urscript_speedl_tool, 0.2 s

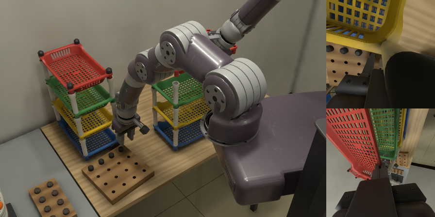R 103 664 1022, -55 81 21, 48 51 -71, 5. L -161 965 975, -11 98 14, 76 0 65, 34. Base. Camera 1037, -1 64 77, 100 2 0

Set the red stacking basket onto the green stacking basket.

speedl(in_tool([-0.010, 0.022, 0.020, 0.01, 0.02, 0.01]), a=5) # right
rq_move(255) # right
speedl(in_tool([0.000, 0.000, 0.000, 0.00, 0.00, 0.00]), a=5) # left
rq_move(163) # left
set_base([0.000, 0.000, 0.00])
